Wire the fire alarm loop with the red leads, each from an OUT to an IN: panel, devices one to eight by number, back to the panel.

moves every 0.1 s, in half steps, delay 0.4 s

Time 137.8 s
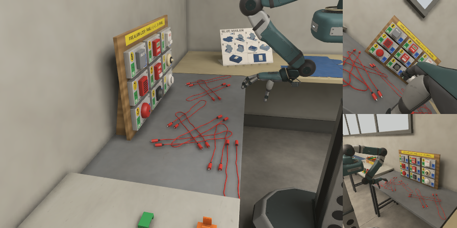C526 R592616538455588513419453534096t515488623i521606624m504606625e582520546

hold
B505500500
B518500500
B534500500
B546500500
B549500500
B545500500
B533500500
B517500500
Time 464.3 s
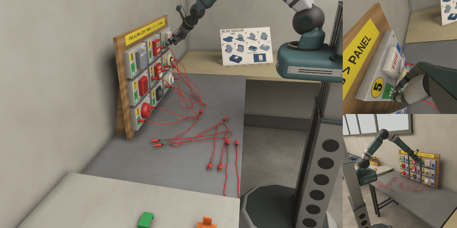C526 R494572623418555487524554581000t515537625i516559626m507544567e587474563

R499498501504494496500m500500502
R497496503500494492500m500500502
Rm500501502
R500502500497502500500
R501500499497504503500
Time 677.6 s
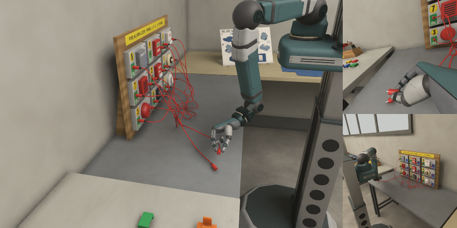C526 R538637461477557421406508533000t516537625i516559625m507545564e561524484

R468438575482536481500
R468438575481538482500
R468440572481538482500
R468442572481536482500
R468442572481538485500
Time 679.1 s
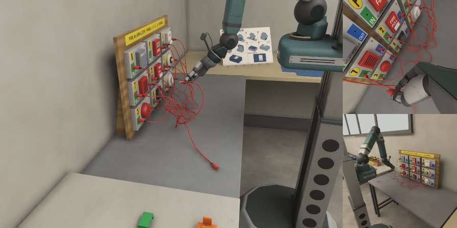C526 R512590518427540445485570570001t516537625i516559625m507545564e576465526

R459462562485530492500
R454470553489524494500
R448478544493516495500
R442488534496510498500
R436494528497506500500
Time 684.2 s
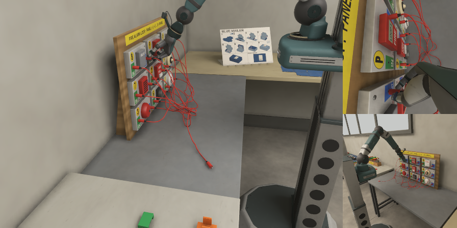C526 R474572552413542474525583550002t514536625i516561626m507545563e575466538

R517508495501502513500m499500506
R516504496501500510500
R509502498500500506500m500500502
Rm500500502
R500500500m500500502
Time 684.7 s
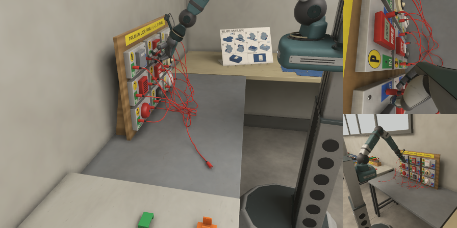C526 R475574551411538475521584550010t514529624i515566626m507543567e575466537

Rm500500502
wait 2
R500498500
R500496500t500505500i501494500
hold
Rt500505500
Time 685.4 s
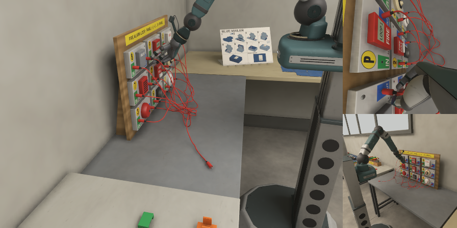C526 R477574551409533475517585550009t515529624i515564626m506543574e576465537

Rt500502499i500496499
Rt501506498i501492497m500500498
R497498500t500501499i500497499m500501500
R494496503t500506498i501494498m500500499
R490496504t501511497i502489496m500500497
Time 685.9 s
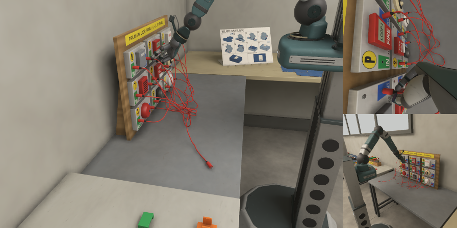C526 R477574551409533475517585550002t515534624i516559626m506543574e576465537

R487496504t502514496i503486495
R483496505i502487495m500500497
R478496506t502512496m500500497
R477496505i502486495m500500497
R479496503t502511496i502487495m500500497
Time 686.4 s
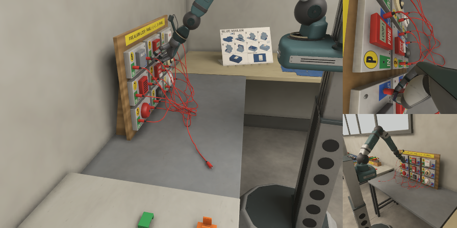C526 R476573551409534475518585550000t515537623i516555625m506543571e576465537

R476498503500500503500t502505498i501492497m500500497
Rt502502499i501494498m500501498
Rm500501500
hold
Rm500499502
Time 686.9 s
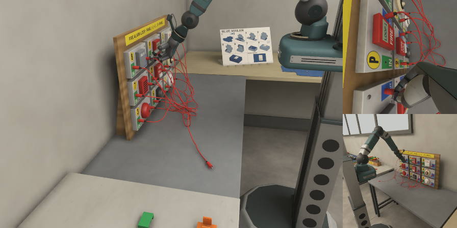C526 R475573552409534475518585550000t514538623i516556625m506544566e575466537

hold
R479496503
R484498501
R492500500m500500501
R497500497
R502500496t501503500i501496499
R503500497t500501500i500499500
Rt499499500i500501500m500500499
Rt499497500i499503500
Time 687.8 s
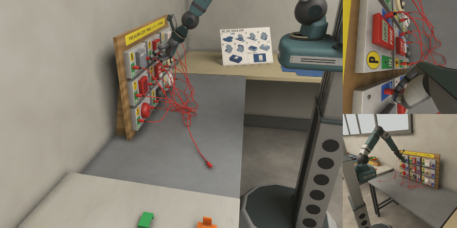C526 R475573552409534475518585550000t514538623i516556625m506543568e575466537

Rt499495500i499505500
Rt500494501i499508500m500500502
Rt501495501
Rt501496501i500504500
Ri500501500m500500502
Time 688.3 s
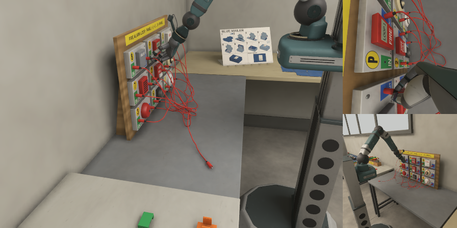C526 R476573551409533475517585550000t514536623i516558625m507543568e576465537

Rm500500502
R500500500m500500502
Rm500500502
Rm500500502
Rm500500502
hold
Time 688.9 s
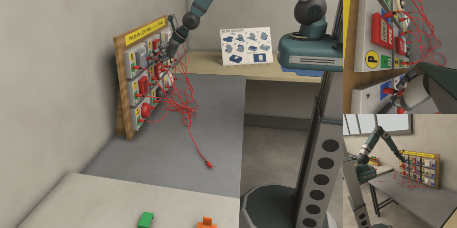C526 R476573551409533475517585550010t515529624i515565625m507543571e576465537

R503498500
R517494504
R535490506
R551486502500502500500
R561486493
R572488483500498500500
R578490475503494500500
R574496465507486499500
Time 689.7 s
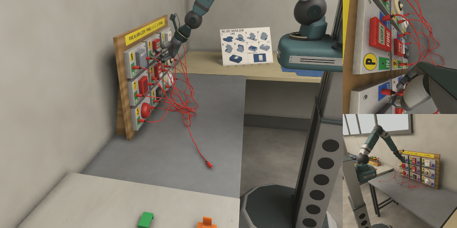C526 R478572552409533476517585550010t515529624i515565625m507543574e578463537

R563504456513476496500t501499500
R545514445523464495500
R531524436529452496500i500501500
R523530427534446496500t500499500
R520530424534442496500
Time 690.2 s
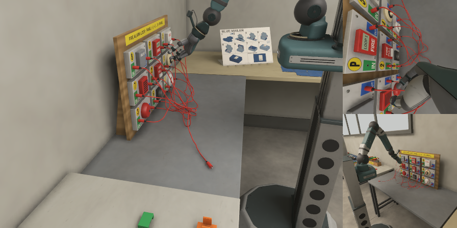C526 R499569546410534473515583553010t515529624i515565625m507543574e589454535

R520530422536440497500
R519530420536438497500t500499500i500501500
R519532420537438499500
R519534420535438500500
R519540420534440502500
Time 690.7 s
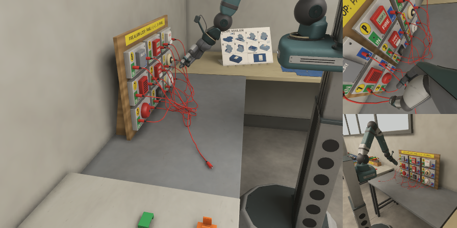C526 R509576528430549448489565575012t515528624i515566625m507543574e589454530

R518544422532440503500
R516550423532440503500
R516556423531442504500
R519566426529444506500
R517572427528444507500
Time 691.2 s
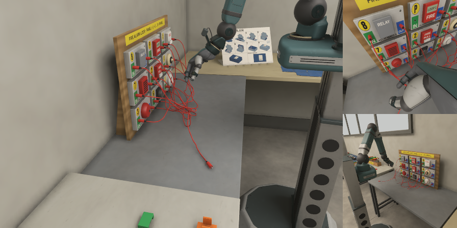C526 R515587507465569437444538574013t515527624i515567625m507543574e583459522

R519578429528446507500
R519582431527448508500
R519586431525448510500
R520588433524448508500
R520586436524452508500
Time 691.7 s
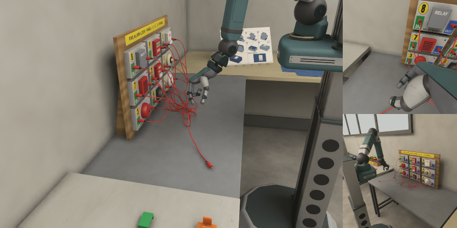C526 R521604488494586449410517541013t515527624i515567625m507543574e573470511

R517580441519456509500
R515572451514466506500
R513560461508478503500
R508534476503488503500
hold
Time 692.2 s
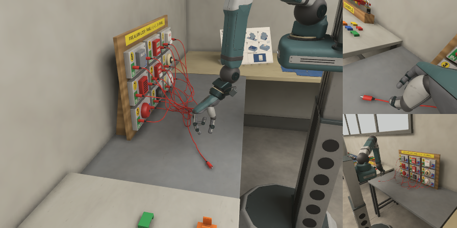C526 R526626472506595470400506500013t515527624i515567625m507543574e564490496

hold
hold
hold
R496520484500498500500
R496538471500494500500
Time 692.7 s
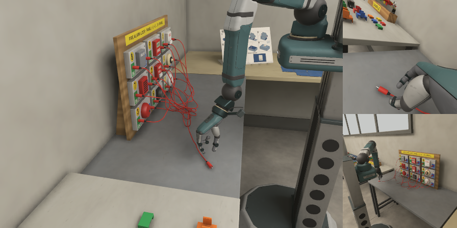C526 R529641462507598481403503477013t515527624i515567625m507543574e563502488

R497542473
R497538481500496500500
R499530493
R500520497
R500510500
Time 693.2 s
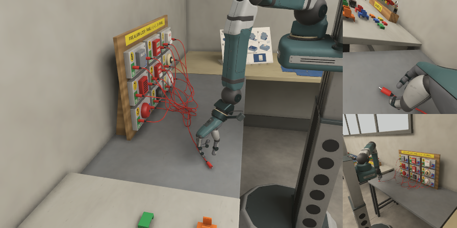C526 R528645459507598481403502475013t515527624i515567625m507543574e563506486

hold
hold
Rt500506500i500496500
hold
hold
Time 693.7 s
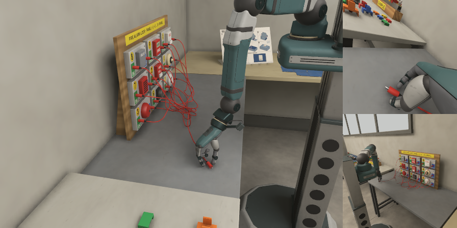C526 R528652457507598481404502473013t515527624i516567625m507543574e562513484

Rt500505500i500495500
Rt500504500
Rt500505500i500495500
R503504500t500505500i501494500
Rt500501499i500498499
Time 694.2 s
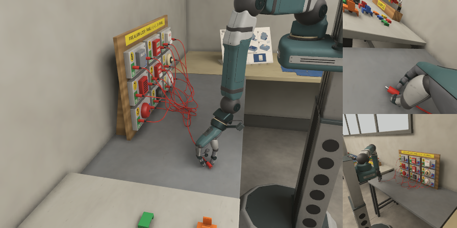C526 R528652457507598481404502473006t515532624i516564625m507543574e562513484

Rt500502499i500496499m500500499
Rm500500498
Rt500504499i501495499m500500497
hold
hold
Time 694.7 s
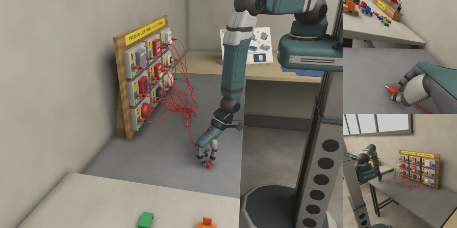C526 R528652457507598481404502473002t515536625i516562626m507543574e562513484

R500504503486518497500
R497504506473536495500
R497504506468540494500
R497504506465538497500
R497506506463536501500
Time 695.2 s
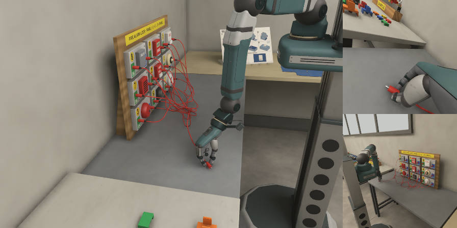C526 R527652457507598480403502475001t515536624i516561626m507543571e562513484

R495506507462534503500
R497508508459532505500
R498510507456530508500
R500510508456526511500
R500510508458522511500
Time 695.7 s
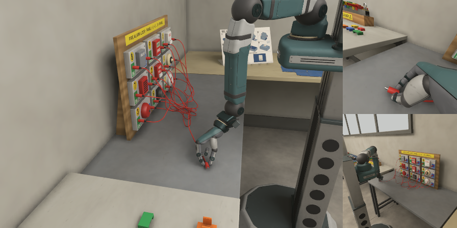C526 R526652457497586449400502509001t515535625i516560626m507543571e561519486

R500508506471514507500
hold
hold
Rt500506499i500496499
Rt500511497i500492498m500500498
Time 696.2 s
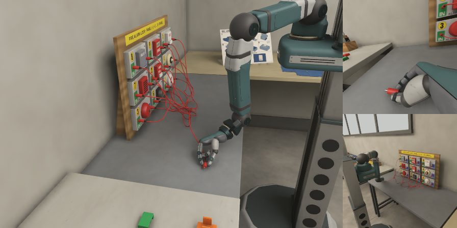C526 R525652457476560424405503532001t516535625i516560626m507543571e560534487

Rt501516495i502487496m500500497
R499500501i502486495m500500497
R499486501m500500497
R499466501m500500497
R498448504m500500497
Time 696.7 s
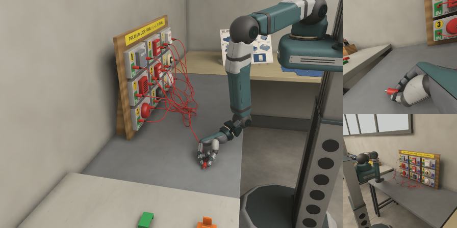C526 R525652457475558423406503533001t516536625i516560626m507543570e560536487

R498438510499504499500
R494436532496512493500m500501498
R490436555492520485500
R488438573489526483500
R487440580489528483500
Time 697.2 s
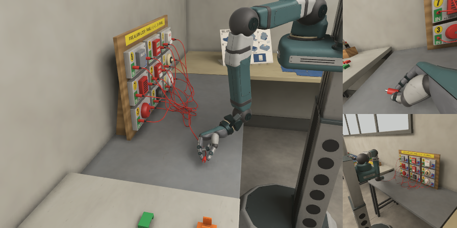C526 R525644458474558423406503534000t516536625i516559626m507544565e559529487

R485440581489530483500
R485440584488532481500
R485440584487532482500
R485440584488534484500
R485440587488534484500
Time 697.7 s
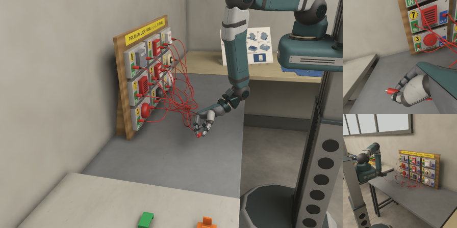C526 R522627475466556425417519552001t516536625i516559626m507545564e557509497

R485442587486534485500
R483442586486536485500
R485444587485536484500
R485446587486536485500
R483446588485536487500
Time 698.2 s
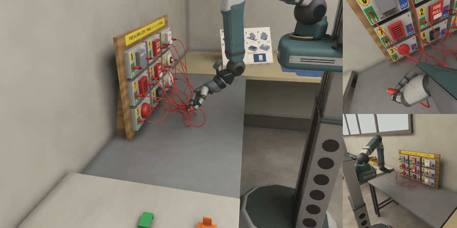C526 R517610499452554431441538571001t516536625i516559625m507545564e560487513

R482446590485536487500
R483448591485536487500
R485448593485538487500
R485448593486538488500
R483450591485536489500
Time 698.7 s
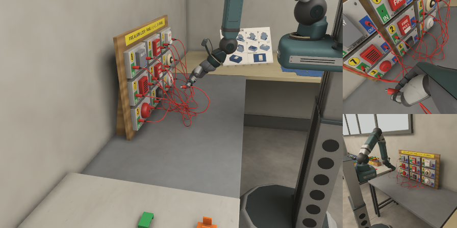C526 R513595522437552442473556579001t516536625i516559625m507545564e571469527

R482452590485536489500
R479456584486534491500
R473460577489528491500
R463468566490522492500
R457478553493516495500
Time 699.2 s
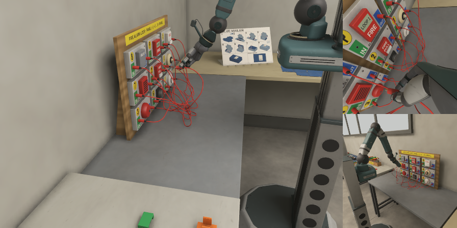C526 R508581547425553459508568573001t516536625i516559625m507545564e585458537

R447488540496510498500
R439494531499504499500
R435498524
R440500520
R463500512
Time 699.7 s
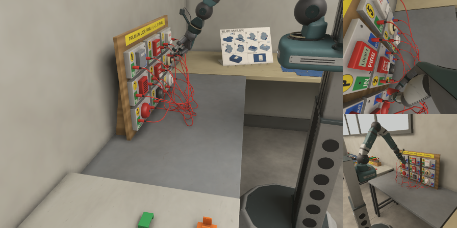C526 R498572565421554471528573562001t516536625i516559625m507545564e588456542

hold
hold
hold
Rt501516494m500500499
hold
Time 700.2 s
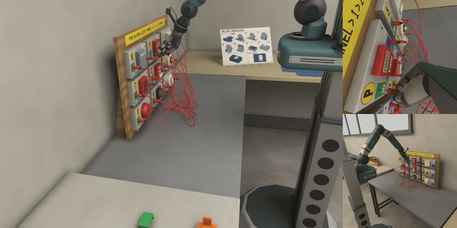C526 R484572570422555471529573562001t516536625i516559625m507545564e580463545

R500500500
hold
hold
hold
hold
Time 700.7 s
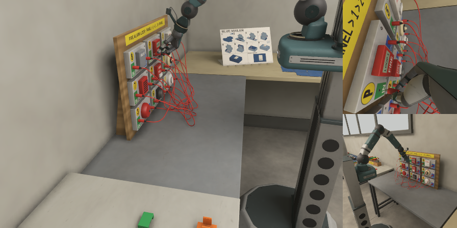C526 R484572570421555471528573562000t515537624i516560626m507545563e580463545

hold
hold
hold
hold
R489500499
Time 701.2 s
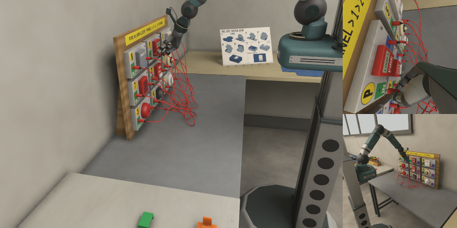C526 R484572570421555471528573562000t515537624i516560626m507545563e580463545

R479500500500498497500
R479500503
R484500504
R491500502
R496500501499502501500
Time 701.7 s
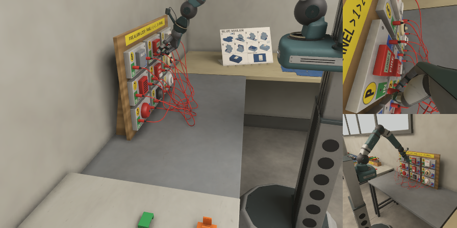C526 R483572570421555471528573562000t515537624i516560626m507545563e580463545

R494500500497504503500
R494500500498506504500
R494502500500504508500
R494502500504500510500
R494498503506492503500
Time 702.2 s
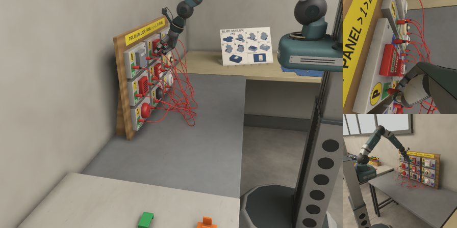C526 R480572570422555471529573561000t515537624i516560626m507545563e578465545

R493496504506486492500
R493494504502490485500
R493494504498498486500
R493498501493506493500
R493502498492514500500t503514495
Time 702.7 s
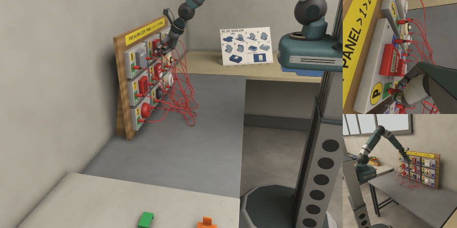C526 R479572570420553471526573563000t514538624i515560626m507545563e578465545

R494504497495512507500
R496504498501506513500
R494504500505500514500
R494502500508494512500
R493498501508488500500t505513495
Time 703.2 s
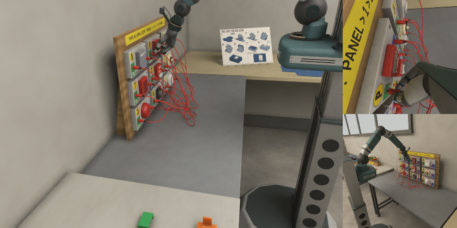C526 R479572571423558471533573559000t513538624i515560626m507545563e577466545

R493494504506486489500
R493496504499496487500
R493498501492508491500
R493500498496510501500
R493502498500504508500
